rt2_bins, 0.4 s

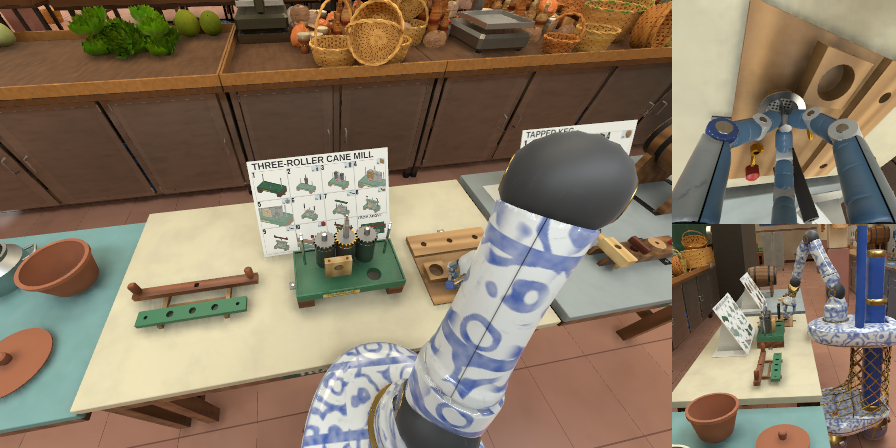R 384 -243 53, 30 -6 -95, 95 -11 31, 9, tips 0 -12 146, 12 7 146, -11 6 146. Base. Head -5 48. Camera 18 144 721, 67 -6 -74, -9 -100 0

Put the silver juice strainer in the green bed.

0 129 133 153 127 128 135 255 128 128 128 128 128 128 128 128 128 128 128 128 128 128
